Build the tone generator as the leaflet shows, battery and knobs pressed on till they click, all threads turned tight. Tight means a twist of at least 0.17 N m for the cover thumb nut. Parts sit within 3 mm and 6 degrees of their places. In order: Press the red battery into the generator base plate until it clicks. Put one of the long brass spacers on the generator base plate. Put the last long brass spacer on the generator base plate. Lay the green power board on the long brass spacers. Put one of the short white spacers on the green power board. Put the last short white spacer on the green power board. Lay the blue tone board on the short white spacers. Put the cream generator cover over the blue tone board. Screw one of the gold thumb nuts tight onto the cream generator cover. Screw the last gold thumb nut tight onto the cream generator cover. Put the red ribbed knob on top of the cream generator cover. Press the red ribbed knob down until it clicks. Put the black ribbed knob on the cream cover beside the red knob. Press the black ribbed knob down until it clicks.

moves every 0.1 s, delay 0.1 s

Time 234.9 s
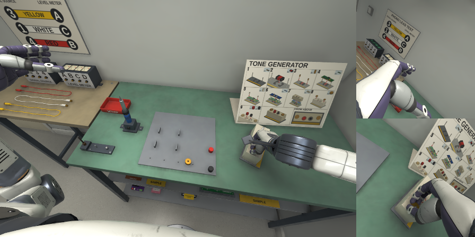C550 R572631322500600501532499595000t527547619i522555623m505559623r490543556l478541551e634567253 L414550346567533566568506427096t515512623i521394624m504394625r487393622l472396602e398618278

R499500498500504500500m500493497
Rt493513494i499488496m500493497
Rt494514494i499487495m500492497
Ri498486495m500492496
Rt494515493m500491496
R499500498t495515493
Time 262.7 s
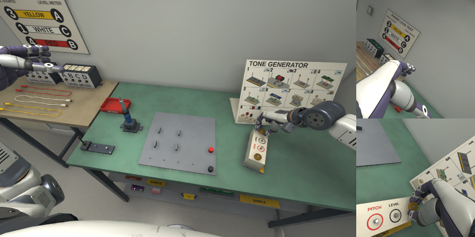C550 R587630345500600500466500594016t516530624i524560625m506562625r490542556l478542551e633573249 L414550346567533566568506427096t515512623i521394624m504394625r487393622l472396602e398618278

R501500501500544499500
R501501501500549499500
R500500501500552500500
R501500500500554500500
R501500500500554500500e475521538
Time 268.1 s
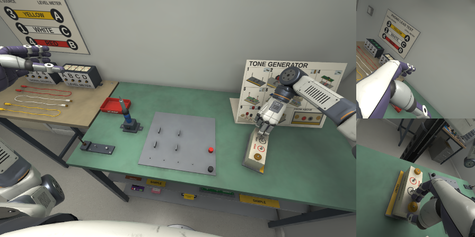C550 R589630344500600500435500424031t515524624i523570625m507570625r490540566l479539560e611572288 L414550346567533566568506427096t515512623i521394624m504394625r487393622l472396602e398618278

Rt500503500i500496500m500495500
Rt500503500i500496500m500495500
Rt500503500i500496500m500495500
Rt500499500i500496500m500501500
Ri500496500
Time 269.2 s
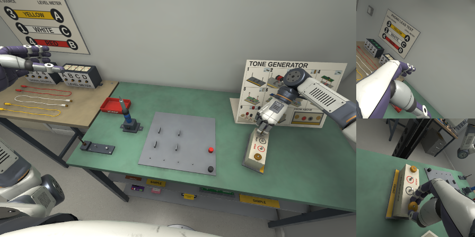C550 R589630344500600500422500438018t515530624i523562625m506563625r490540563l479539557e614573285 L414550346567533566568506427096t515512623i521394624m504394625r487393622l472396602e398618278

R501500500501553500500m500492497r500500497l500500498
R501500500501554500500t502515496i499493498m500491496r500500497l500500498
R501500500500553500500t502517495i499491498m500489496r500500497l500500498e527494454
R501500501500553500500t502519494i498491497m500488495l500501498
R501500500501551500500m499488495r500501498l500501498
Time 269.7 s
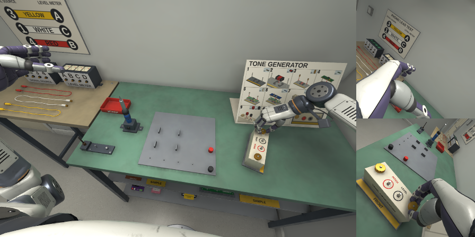C550 R589630345501600499403501525017t515531624i524562625m507563625r491540559l479539553e627573266 L414550346567533566568506427096t515512623i521394624m504394625r487393622l472396602e398618278

R501500500501548500500i498490497
R501500500501544500500l500501499
R501500501501541500500r499501499
R501501500501538500500
R501501500500538500500
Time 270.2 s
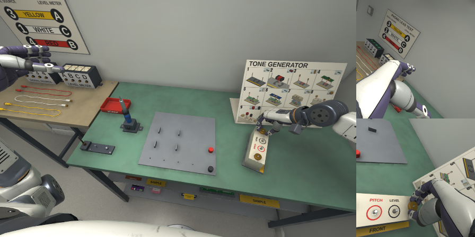C550 R589630345500600500451500587016t515531624i524562625m506562625r490541557l478541551e634569251 L414550346567533566568506427096t515512623i521394624m504394625r487393622l472396602e398618278

R501501500500540500500t501517495i498491497m500490496r500502499l500501499
R501500500500542500500t501517494
R501500500500546500500t501515495i498492497m500491496
R501501500500551500500t501517494i498490496m500489495
R501500501500554500500t502518494
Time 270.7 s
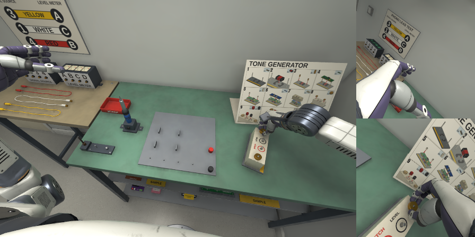C550 R588630344500600500524500597016t515531624i524562625m506562625r490543556l478542551e633572252 L414550346567533566568506427096t515512623i521394624m504394625r487393622l472396602e398618278

R501500500500554500500
R501500500500554499500t501512496i499494498m500492497e474518541
R501500500499549499500t501515495i498493498
R501500499499531499500t501513496i498494498m500493497
hold
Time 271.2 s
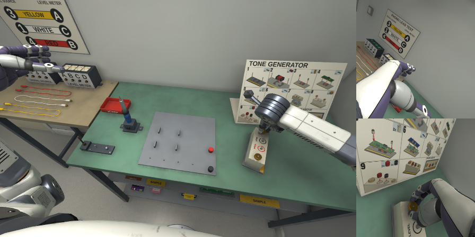C550 R589630345500600500591500541016t514530624i524561625m506562625r490543556l478542551e622582270 L414550346567533566569506427096t515512623i521394624m504394625r487393622l472396602e398618278

Ri499495498
R501500499500500500500t502515496i499494498m500492497
Rt502517495i499493498m500491496
Rt502518495i499492498
R500499500t501509498i499496499m500496498
Rt500499500i500501500m499500500
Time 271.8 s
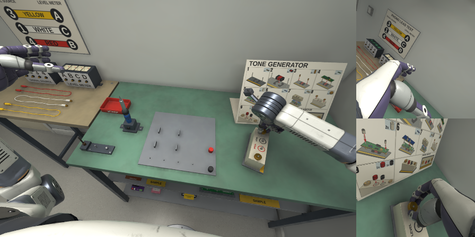C550 R589630345500600500593500537017t515530624i524561625m506562625r490543556l478542551e620583272 L414550346567533566568506427096t515512623i521394624m504394625r487393622l472396602e398618278

R500499500t500497500i500503500m500502500
Rt500496500i500505500m500504500
R500499500500494500500t500494500i500507500m500508500r500499502l500499502
R500500500500484500500t500496500r500499504l500499503
R501500499500471500500i500504500m500504500r500497505l501498506
R501500499500457500500r500499506l501499503
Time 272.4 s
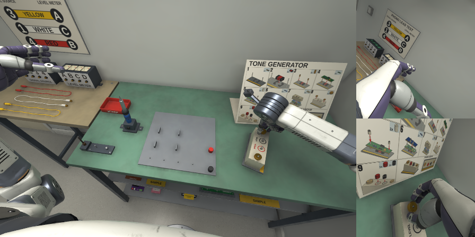C550 R589629345500600500589500546031t515523624i524569625m506570625r490542558l478541552e621582270 L414550346567533566568506427096t515512623i521394624m504394625r487393622l472396602e398618278

R500500499500449500500e526478462
R500500499500446500500r500501503l500500502
R500499500500447501500r500500502
R500500500500449501500r500500502e513480475
R500500500500452501500l500500502e509477486
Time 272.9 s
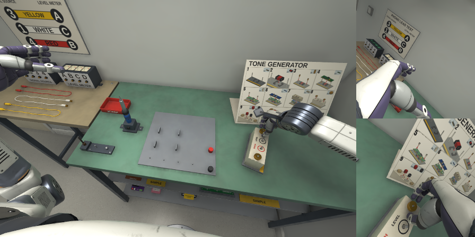C550 R588630344501600499524501597033t515523624i524571625m506571625r490541564l478540557e632573254 L414550346567533566568506427096t515512623i521394624m504394625r487393622l472396602e398618278

R500499500501458501500e506475495
R501499501501463501500
R502500501501464501500l501499501
R500500501500464501500r500499500
R500499501500463501500
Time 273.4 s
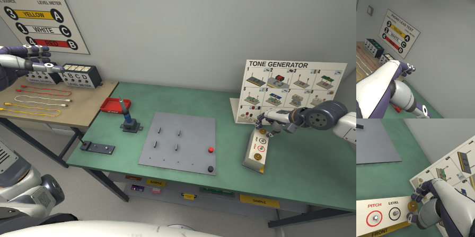C550 R589630344501600500452501588033t515523624i524571625m506571625r490541566l478540559e635564251 L414550346567533566568506427096t515512623i521394624m504394625r487393622l472396602e398618278

R500500500500459500500e493502520
R499500500500454500500
R499500501500450500500
R499501500500447500500
R500500500500446500500e475505544
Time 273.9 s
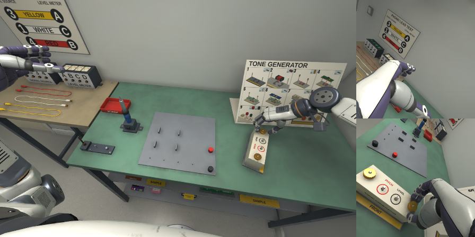C550 R589630345500600500405500530033t515523624i524571625m506571625r490540566l479539560e630567263 L414550346567533566568506427096t515512623i521394624m504394625r487393622l472396602e398618278

R500500501500446500500
R500500500500446500500
R499500500500446499500e468497541
R500500500499456499500
R501499500499476499500
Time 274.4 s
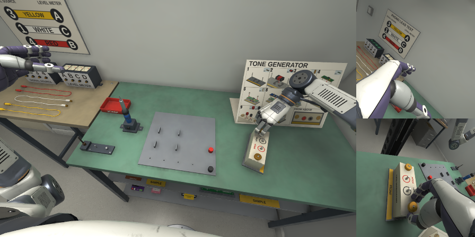C550 R588630344499600501421499439033t515523624i524571625m506571625r490540566l479539560e616569284 L414550346567533566569506427096t515512623i521394624m504394625r487393622l472396602e398618278

hold
R501500500
hold
hold
hold
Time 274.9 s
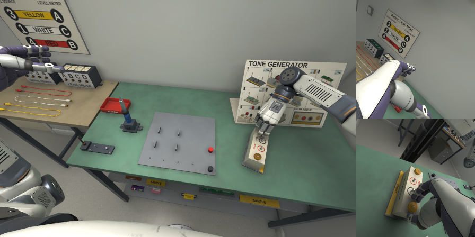C550 R588630345499600500436499423033t515523624i524571625m506571625r490540566l479539560e612568289 L414550346567533566568507427096t515512623i521394624m504394625r487393622l472396602e398618278

R501501500t500505500i500496500m500495500
hold
Ri500496500m500495500
Rt500504500i500496500m500495500
Rt500504500i500496500m500495500
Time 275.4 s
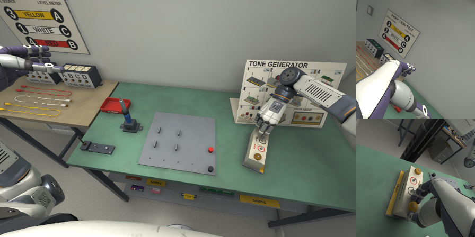C550 R589630345500600500436499424024t515527624i524567625m506566625r490540566l479539560e612568289 L414550346567533566568506427096t515512623i521394624m504394625r487393622l472396602e398618278

Rt500504500i500496500m500498500
Rt500499500i500496500m500500499
Ri500496500
Rt500505499i499499500m500497499
R500501500500501500500t501513497i499496498m500493498r500501498l500500498
R500501500500509500500t501517495i498494497m500491497r500500497
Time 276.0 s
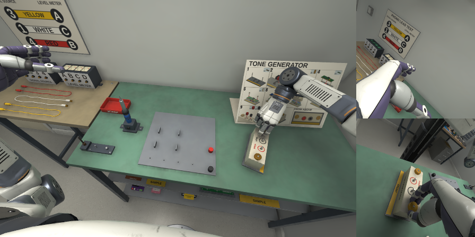C550 R589630344500600500435500424019t515529624i524562626m506564625r490540566l479539560e612568288 L414550346567533566568506427096t515512623i521394624m504394625r487393622l472396602e398618278

R500500500500521500500r500500497l501500497
R500500500501535500500i499493498r500500497e521502478
R500500500501546500500r500500497l501501497
R500500500500552500500t501516495i499492498m499491497r500500497e531498458
R501500500500554500500t502518494i498491497m499490496r500500497l500500498
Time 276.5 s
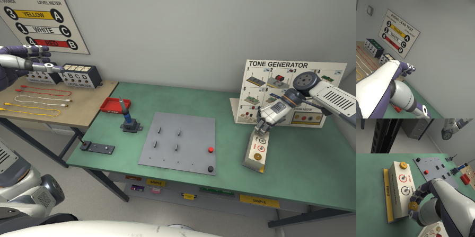C550 R589630345500600500405500469016t515531624i524562625m506563625r490540561l479540555e620569280 L414550346567533566568506427096t515512623i521394624m504394625r487393622l472396602e398618278

R501500501500554500500t502520494i498490497m499489496r500500497l500500498
R501500501501553500500l500500498
R501500501501549500500r499501498l500501498e518488462
R501500501501546501500t501519493
R501501501501542500500
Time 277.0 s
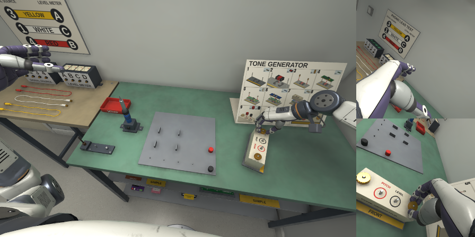C550 R589630345500600500418501557016t516532624i524562625m505562625r490540557l479540552e632566259 L414550346567533566568506427096t515512623i521394624m504394625r487393622l472396602e398618279

R501500501500539500500r500502499l500501499
R501500501500536500500
R501501501500536500500
R501501500500537500500
R501500500500538500500
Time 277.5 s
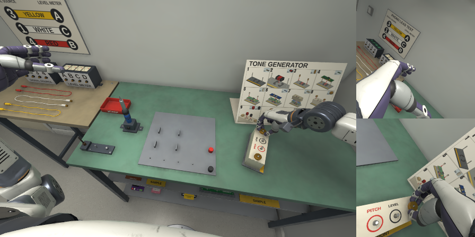C550 R589630344500600500472500596015t516531624i524562625m505562625r490542556l478541551e635563251 L414550346567533566568506427096t515512623i521394624m504394625r487393622l472396602e398618278

R501500501500541500500
R502500501500546499500
R502500501500551499500
R502500501500554500500
R501500501500554500500e478515540
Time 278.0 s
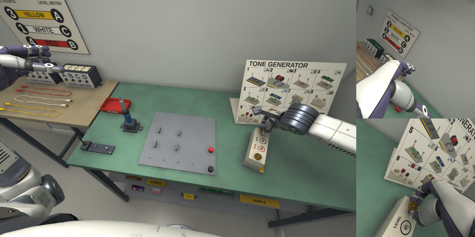C550 R589630345500600500549500587016t516531624i524561625m505562625r490542556l478541551e632568258 L414550346567533566568506427096t515512623i521394624m504394625r487393622l472396602e398618278

R501500500500554499500t500520493
R501500500499543499500
R501500500499522500500
R501500499499506500500
hold
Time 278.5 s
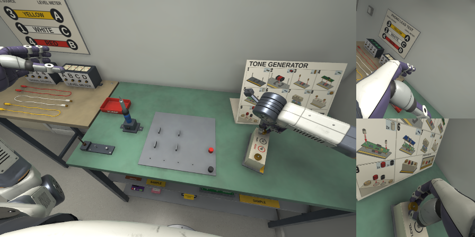C550 R589630344500600500593500537016t514531624i524560625m505562625r490542556l478541551e622575274 L414551346567533566568506427096t515512623i521394624m504394625r487393622l472396602e398618278

hold
R500499500t501516496i499494498m500492497
Rt500505499i500498499m500497499
Rt500499500i500501500m500501500
R500499499500498500500t500497500i500503500m500503500
R500499499500490500500t500496500i500505500m500505500
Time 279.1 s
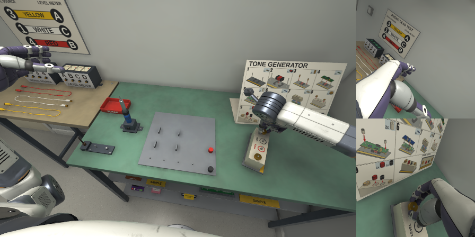C550 R589630345500600500593500537018t514529624i524562625m505563626r490542556l478541551e621575274 L414551346567533566568506427096t515512623i521394624m504394625r487393622l472396602e398618278

R500499500500479500500t500493500i499509500m500508500r500500503l500500503e512491486
R500500500500465500500t501495500m501506500r500499504l500499503
R500500500500454501500t501498500i500504500r500498507l501498506
R500500499500448501500e522483461
R500500499500446501500r500500503l500500503
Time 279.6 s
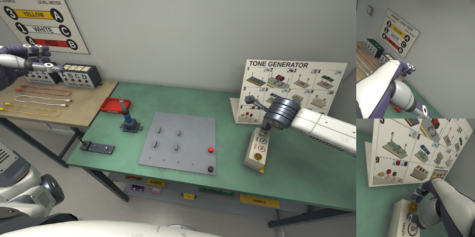C550 R589629345500600499567500574033t515522624i524571625m506571626r490541561l478540555e628570265 L414550346567533566568506427096t515512623i521394624m504394625r487393622l472396602e398618278

R500500499501448501500r500500502l500500502
R500501500501449501500r500500502e510484477
R500500500501455501500e506477490
R501499501501462501500l500500501e503479498
R501499501500466500500r500500501
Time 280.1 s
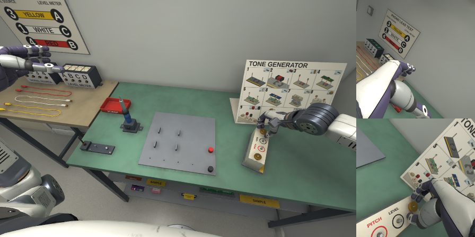C550 R589630344500600499483501599033t515523624i524571625m506571626r490540565l479539559e635561252 L414550346567533566568506427096t515512623i521394624m504394625r487393622l472396602e398618278

R500500501500467500500
R500500500500465500500e497499510
R501500500500465501500
R500499501500462501500
R499500500500457501500
